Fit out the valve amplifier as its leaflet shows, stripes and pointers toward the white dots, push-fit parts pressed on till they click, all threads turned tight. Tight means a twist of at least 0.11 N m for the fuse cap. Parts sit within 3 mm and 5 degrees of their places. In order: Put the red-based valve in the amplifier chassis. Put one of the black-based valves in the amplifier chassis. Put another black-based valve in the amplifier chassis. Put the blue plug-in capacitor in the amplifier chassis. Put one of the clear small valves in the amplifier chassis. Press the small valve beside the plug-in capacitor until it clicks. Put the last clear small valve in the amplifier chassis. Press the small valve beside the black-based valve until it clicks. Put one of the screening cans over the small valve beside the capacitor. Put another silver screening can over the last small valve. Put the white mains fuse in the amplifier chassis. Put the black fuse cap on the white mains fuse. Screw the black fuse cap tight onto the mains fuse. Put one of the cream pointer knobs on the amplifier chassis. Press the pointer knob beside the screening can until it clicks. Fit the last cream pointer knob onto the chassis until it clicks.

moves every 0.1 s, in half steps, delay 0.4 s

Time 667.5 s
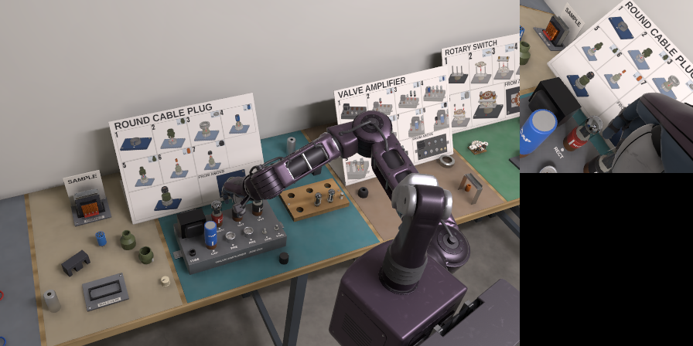C544 R496748481493600506438491578028t513511604i513566606m505537562r492534555l482533550e572688482

R597508550506512504500e602518498
R595512550504512502500e604520492
R595516548502510500500e602526484
R597518548500512498500e602530478
R595520550500512496500e595528472
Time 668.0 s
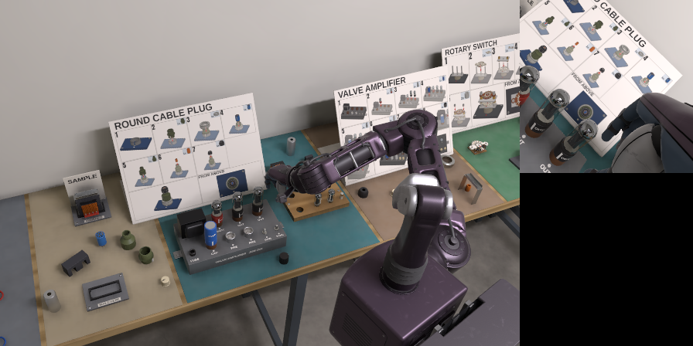C544 R522748494487598516448479583021t513516604i512563605m505537562r492534556l482533550e600690487

R593524550498512494500e585524468
R591528548498512494500e575522467
R583526544496510494500e561516469
R569524537496508494500
R553518527498506496500
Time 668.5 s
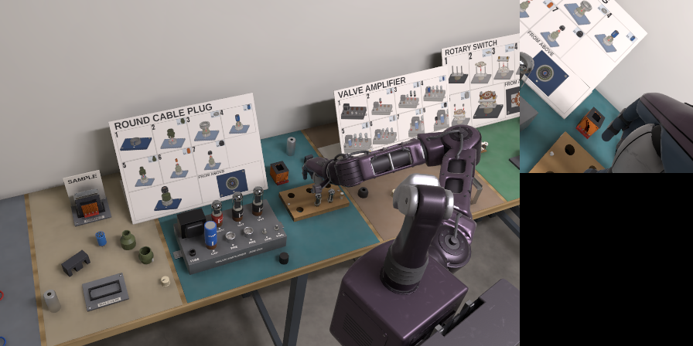C544 R547753508489598518457479588021t513516604i512563605m505537562r492534556l482533550e626696482

R536512517498506496500
R520506510
R506502504
hold
hold
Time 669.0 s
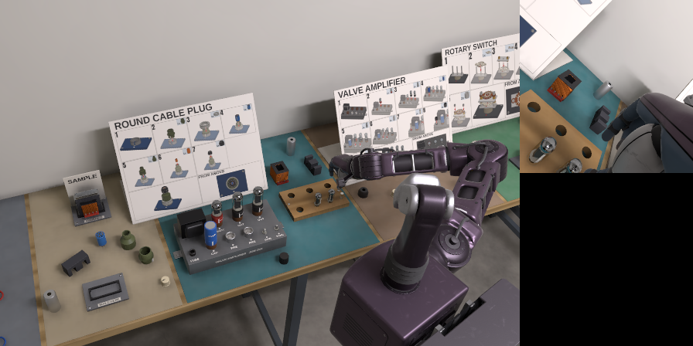C544 R566759518494599515463484591021t513516604i512563605m505537562r492534556l482533550e641701475

hold
hold
R496500498
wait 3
R496502500498500500500
R494506502494500498500
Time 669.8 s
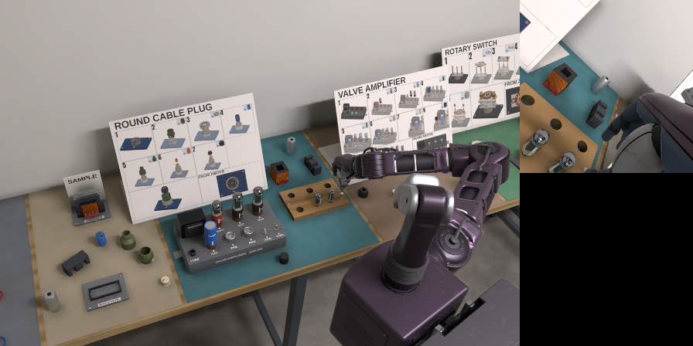C544 R568760519495599515464485592021t513516604i512563605m505537562r492534556l482533550e642701474

R490514504490500496500
R488524506486500494500
R486540506484500494500
R488550506484500494500
R492552504
R496544500t500505500i500495500
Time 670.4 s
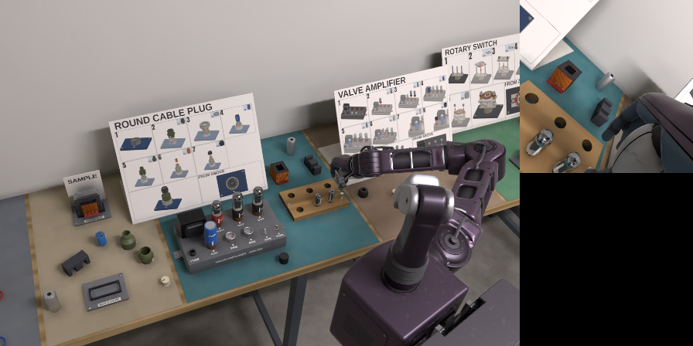C544 R566762520497600509463490593021t513516604i512563605m505537562r492534556l482533550e640701475

R500532498500500500500
R500522498t500505500i500495500
R500510498t500504500i500495500
Rt500504500i500495500
Rt500504500i501494500
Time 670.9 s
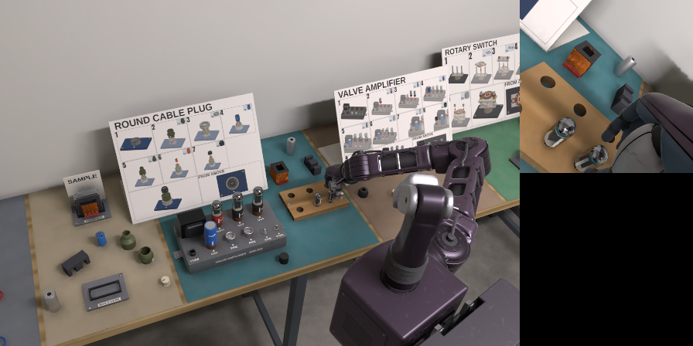C544 R565774521500600500463500593018t513518604i512561605m505536562r492534556l482533550e633703479

Rt500504500i501494500
Rt500501499i500497499
R498500498t500506498i500493497m500500499r500500499l500500499
Rt501511497i502490496m500500497r500500497l501500498
Rt501513497i502489497
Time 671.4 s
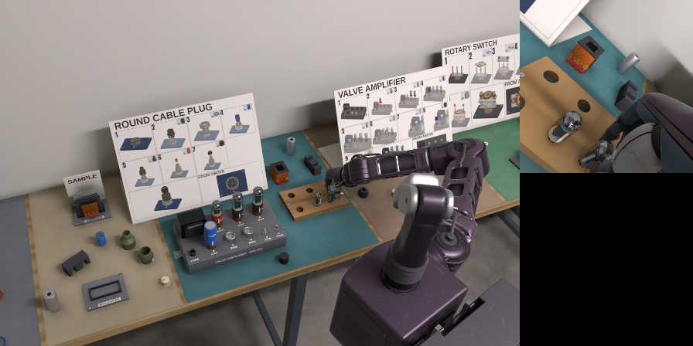C544 R565777521500600500463500593009t513523605i513554606m505536562r492534556l482533550e632704480

Rm500500497l501500498
Rm500500497r500500498l501500498
Rt501511497i501489496r500500498
R500494498m500500497r500500498l500500498
R500484498
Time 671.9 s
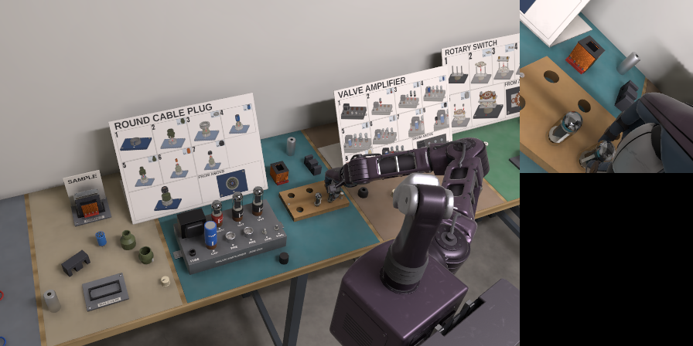C544 R565777521500600500463500593008t513524604i513553605m505537560r492534553l482533549e632704480

R500466498m500500497r500500498l500500498
R498446498
R496426496
R492408490500498500500m500501498r500501498l500501499
R473416475500492500500
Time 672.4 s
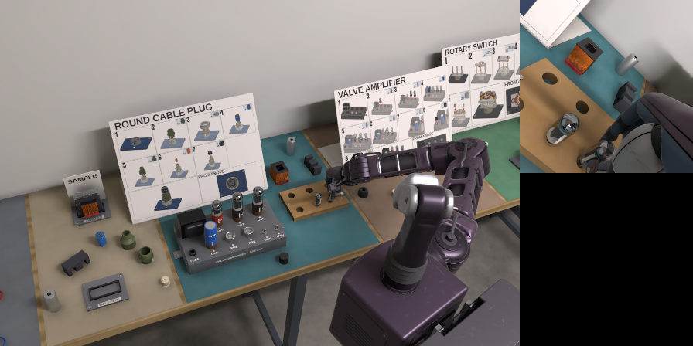C544 R565775521500600500463500593008t513525604i513553605m505537556r492533551l482533546e632703479

R447446451500484500500
R427476431500478500500
R416492424500474500500r499501499l500501499e454482521
R415498426498474500500
R415498428498474500500
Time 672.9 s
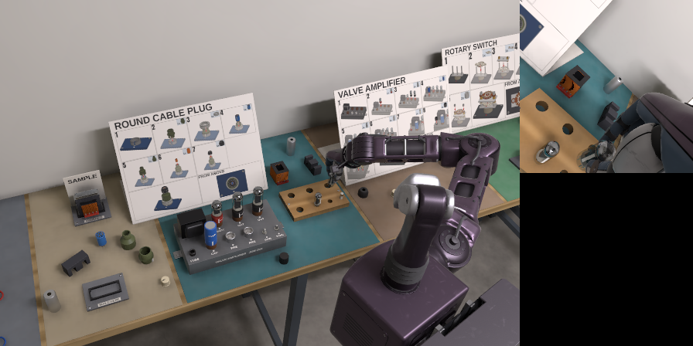C544 R561755517500600501460499592008t513525604i513553605m505538553r492534548l482534544e636698477

R413500430500474500500
R409500434500474500500e416486520
R405500440500474500500
R403500446500474500500
R399500452500474502500
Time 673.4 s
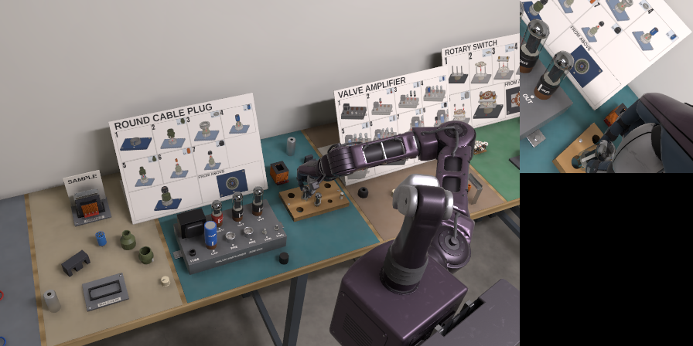C544 R540754499500600500440500580008t513525604i513553605m505538553r491535547l482535543e622694483

R399498456500474502500e410492500
R399498460500474500500
R399498462500476500500
R411508466500478502500
R435524473500484502500
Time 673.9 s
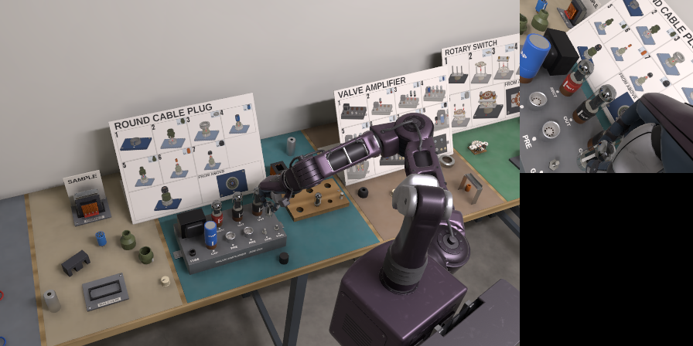C544 R514754485500600500423500564008t513525604i513553605m505538553r491535547l482535543e598692487

R462532485500490502500
R484530492
R496522496
hold
hold
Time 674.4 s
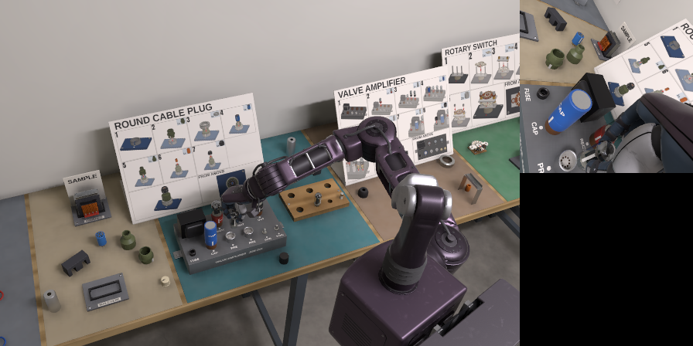C544 R493757477500600500412500548008t513525604i513553605m505538553r491535547l482535543e577694485

hold
hold
hold
R502500496
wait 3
R498500498
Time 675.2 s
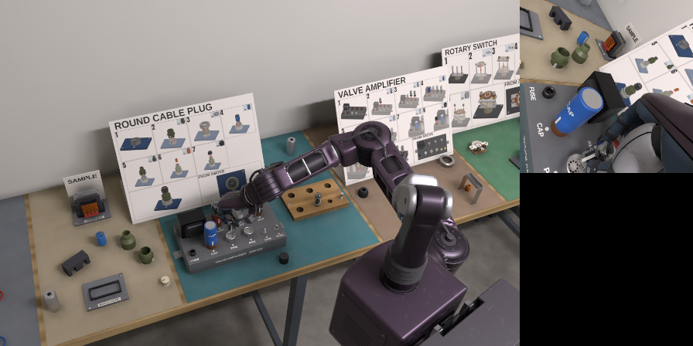C544 R491761477500600500412500547008t513525604i513553605m505538553r491535547l482535543e575697484

R498506498502498498500
R498510498502496498500e496494498
R498510498e494500498
R500508496
R500510496
R500510498
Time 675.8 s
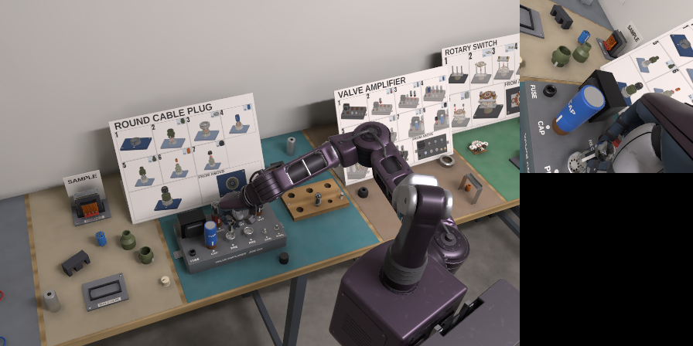C544 R492762476500600501412500547008t513525604i513553605m505538553r491535547l482535543e574698484

R500510498
R500510496
R500510496
R498510496
hold
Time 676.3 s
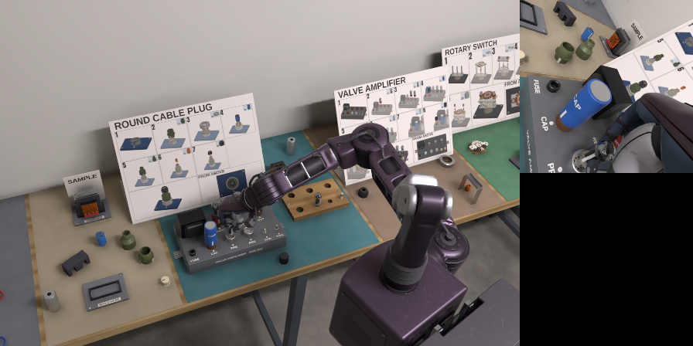C544 R491765477500600501411500546008t513525604i513553605m505538553r491535547l482535543e574699484

hold
R500500498
hold
hold
R500500496t500506498i501494498r500501500
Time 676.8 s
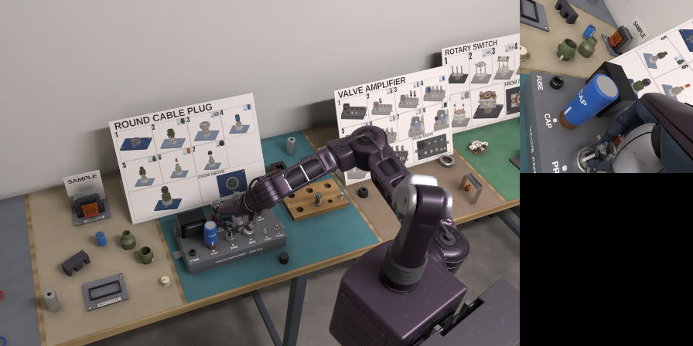C544 R491767477500600501411500546008t513525604i513553605m505538553r491535547l482535543e573700484

R500502496t500501500i500499500r500500499
Rt500498500i500502500r500499500
Rt500496500i500504500r500499500
Rt500495500i500504500
Rt500497500r500501500
R498492498t500498500i500502500m500499504r500500503l500500502
R498482498i500502500m500500505l500499503
R500470498m500500505r500499506l501498504
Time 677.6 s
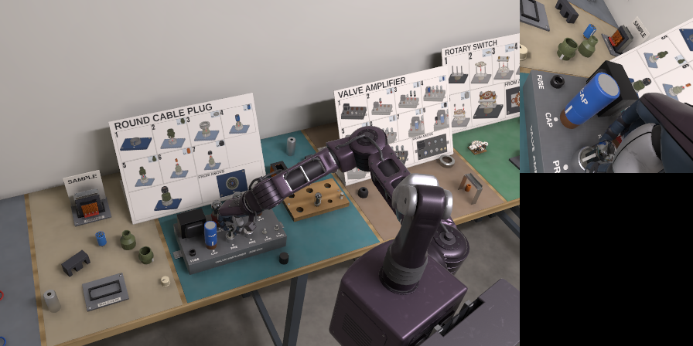C544 R492768476500600501411500546013t513522604i513556605m505538553r491534547l482535543e574701484

R502462496m500500505l501499504
R512468490m500500504r500500502
R522480486m500500502r500500502e514480502
R524492486m500500502l500500501
R518498488r500500502l500500501
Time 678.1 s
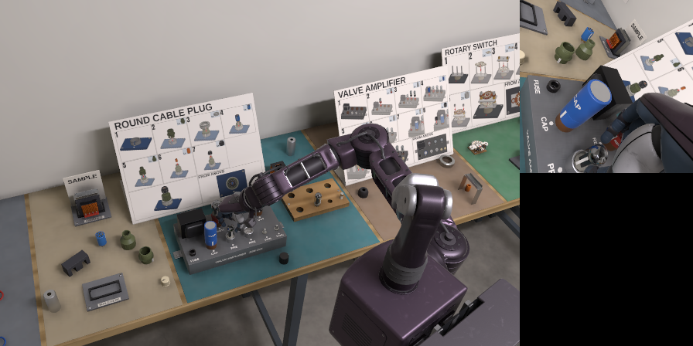C544 R491763477500600501411500546017t513519604i513560605m505537558r492534552l482533547e574699484

R510500492
hold
hold
R498506498
R498510498
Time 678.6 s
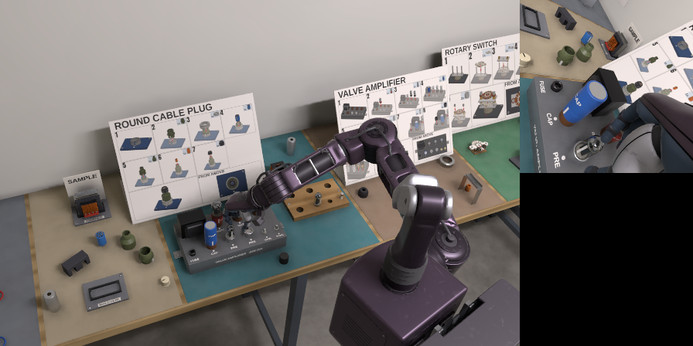C544 R496760474500600501411500546017t513519604i513560605m506537562r492534555l482533549e578695485

R500514498
R500516496
R500522498
R502526498i500501501
R502530500
R502534500498500494500i500502501
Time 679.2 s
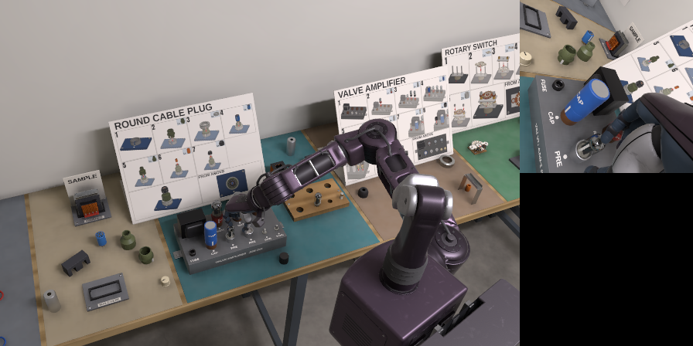C544 R496761474500600501411499546017t513519604i513559605m506537562r492534555l482533550e578696485

R502534498
Ri500502502
R502524498
R502512498i501503502
R502502498
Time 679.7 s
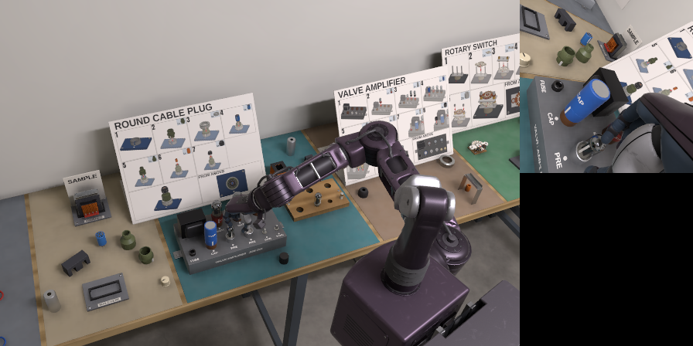C544 R496761474498600502411497546016t513519604i512559604m506537562r492534555l482533550e578697485

R500490500
R498484498
R498482496i500499500
R500490496
hold
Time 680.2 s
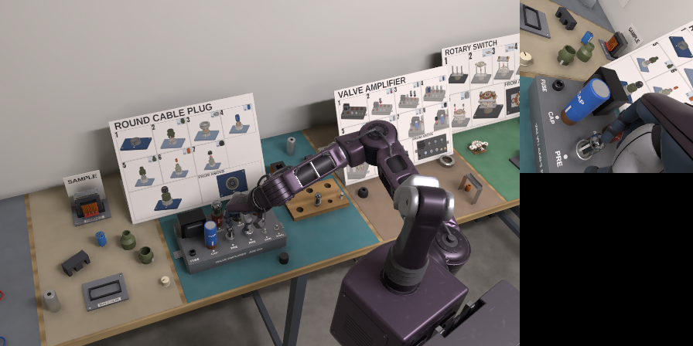C544 R496761474500600502411499546017t513519604i513560606m506537562r492534555l482533550e578697485

R500498498i500499499
hold
hold
R510500498502498502500t500497500i500503500
R524500502502494502500
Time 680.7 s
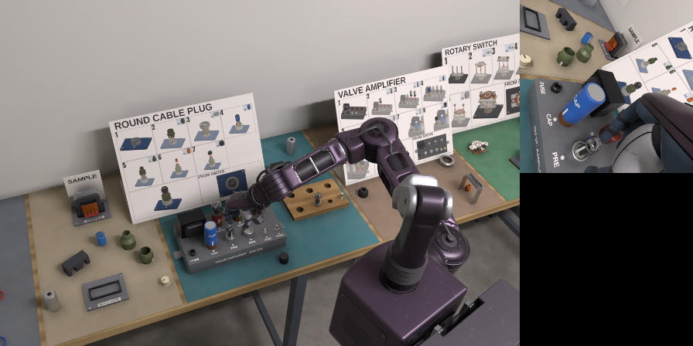C544 R496758474501600501411501546017t513519604i513560606m506537562r492534555l482533550e578695485

R544500505504490504500e548496509
R562500509508486506500e570494511
R582502512510482506500i499500500
R596502520510480506500
R603502530510476506500
R601502538510474504500
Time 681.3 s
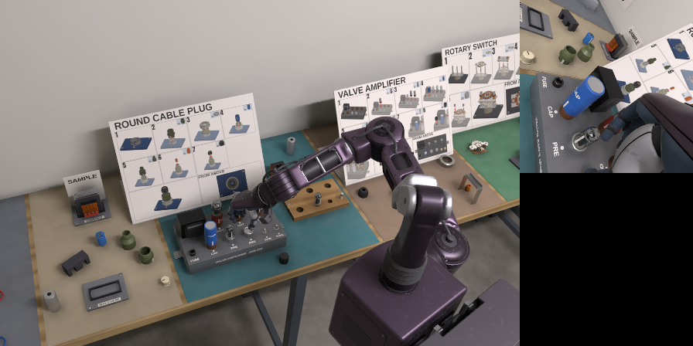C544 R501758475499600502409499542021t513516604i513562605m506537562r492534555l482533550e584695486

R595504548508474502500
R591504556506476500500
R583502568506476498500e589510466
R576502577506474496500e571526471
R564502583506476494500
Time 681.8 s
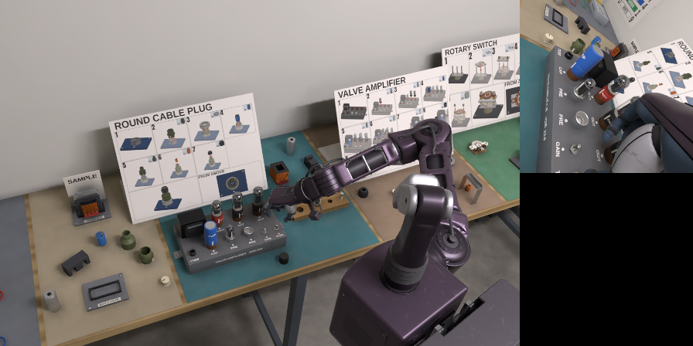C544 R525759482492599511403490524021t513516604i512562605m506537562r492534555l482533550e613696486

R556502585504476492500
R543502573502480492500
R533500561502482494500
R523500542502488496500
R515500526502492498500
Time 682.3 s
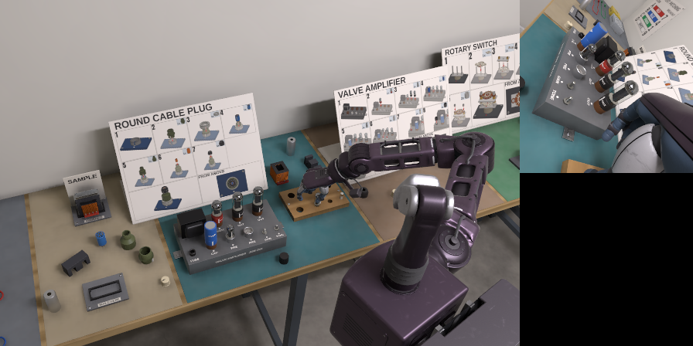C544 R547760501491599514400491502021t513516604i512562605m506537562r492534555l482533550e634699478

R506500512502496498500
hold
hold
hold
R498502498498500498500
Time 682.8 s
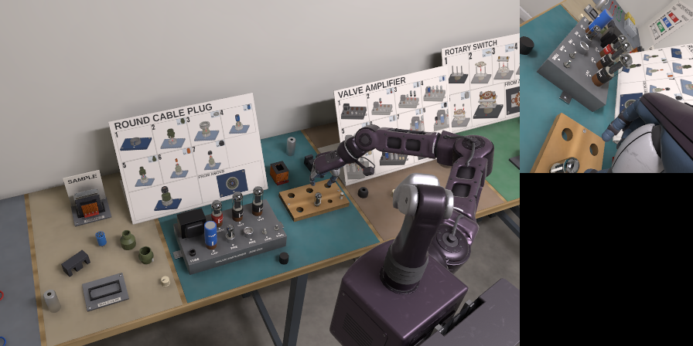C544 R555760516493599514401495488021t513516604i512562605m506537562r492534555l482533550e634701479

R498508498494500498500
R496514500490500496500
R496522500486500494500
R496538500484500492500
R496550502486502492500
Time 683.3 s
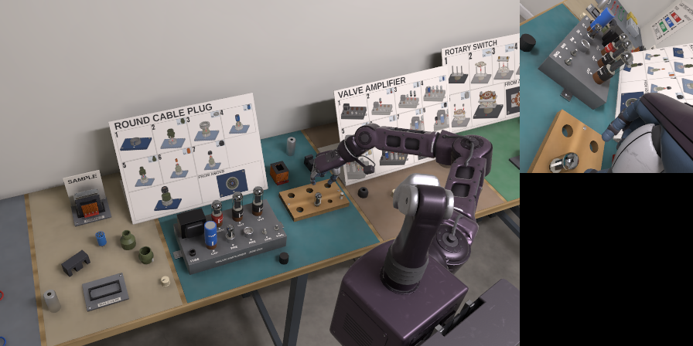C544 R555761516495599513401496488021t513516604i512562605m506537562r492534555l482533550e633701479

R496552500e474516513
R498544498496500498500t500505500i500495500
R500532496
R500522498i500495500
Rt500504500i500495500
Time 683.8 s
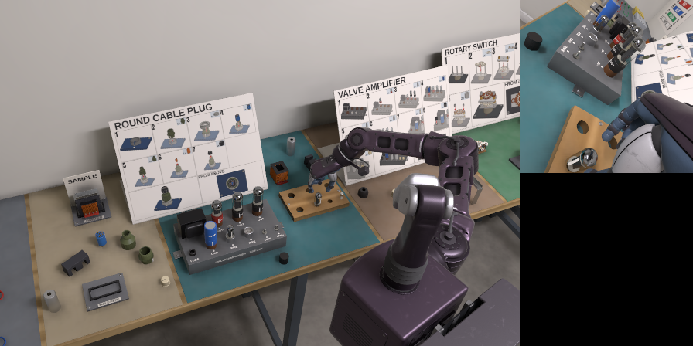C544 R555770517500600501401500489021t513516604i512562605m506537562r492534555l482533550e627704482

R500502498t500504500i501495500
Ri501495500
Rt500504500i501495500
Rt500501499i500497499
Rt500506499i500493498m500500499r500500499
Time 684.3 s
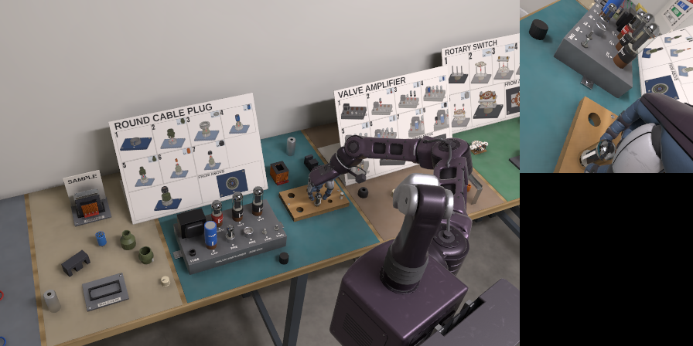C544 R555777517500600500401500488012t513522604i512556605m506537562r492534555l482533550e624707483

Rt501510497i501489496m500500497r500500497l500500498
Rt501512497l501500498
Rt501513496i502488496m500500497
Rt501512497m500500497r500500498l501500498
Rr500500498
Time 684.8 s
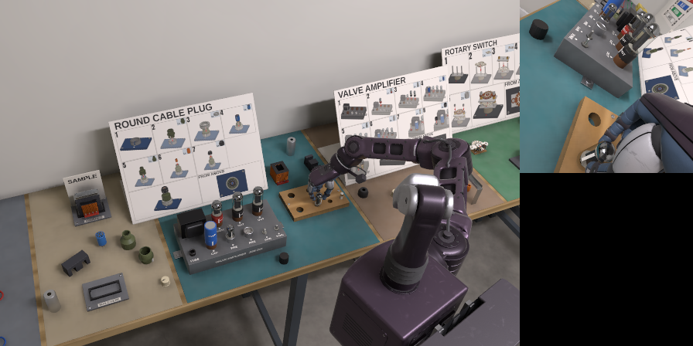C544 R555777517500600500401500488009t513523604i513553605m506537561r492534555l482533549e624707483

R498494498m500500497r500500498l500500498
R498484498
R498466498m500500498r500500498l500500498
R500446498m500500498
R498428494
R492410492500502500500m500501498r500501498l500501499e512462494
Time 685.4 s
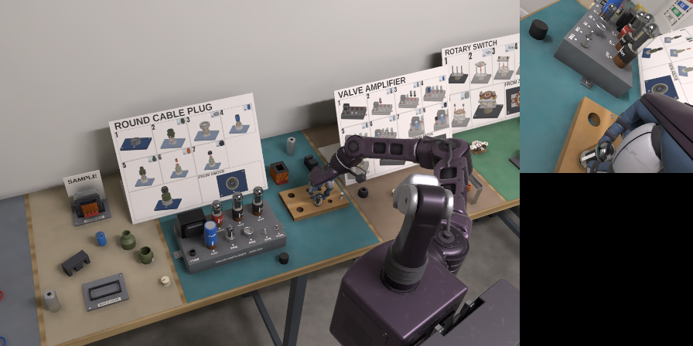C544 R555776517500600500401500488008t513524604i513552605m506537556r492534551l482533546e624707483

R472416479500506500500e504458496
R443444459500514500500e488464502
R421472444500520500500e474468507
R411490438500522500500e458468511
R409498436500522500500r500501499l500501499
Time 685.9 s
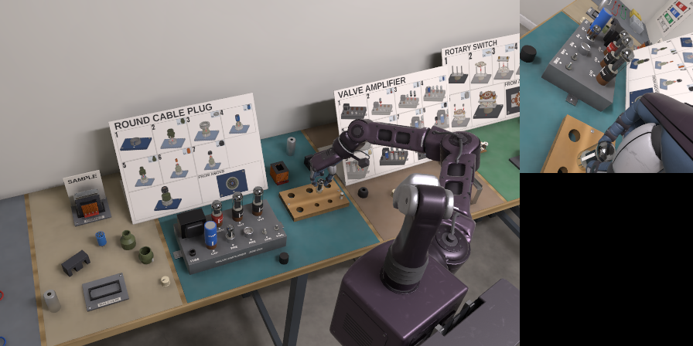C544 R554759516500600500401500490008t513524604i513552605m506538553r492534548l482534544e627701482

R409500434500522500500
R409498434500522502500e428476511
R409498434500524502500e422482510
R411500436498524502500e414484506
R411498436500522500500
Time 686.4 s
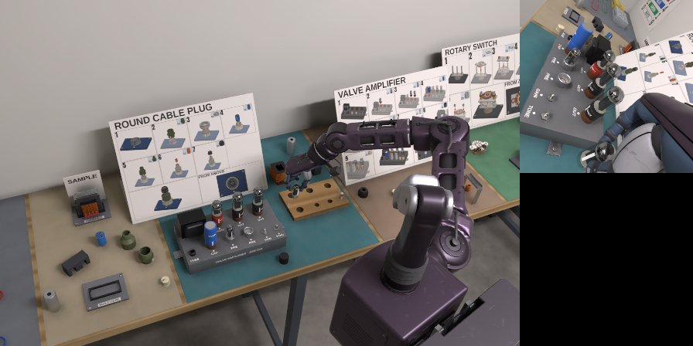C544 R533754502501600500400501507009t513524604i513552605m506538553r492535547l482535543e619692484

R423508446500520500500
R443524459500516502500
R467532475500510502500
R488530488
R498520496
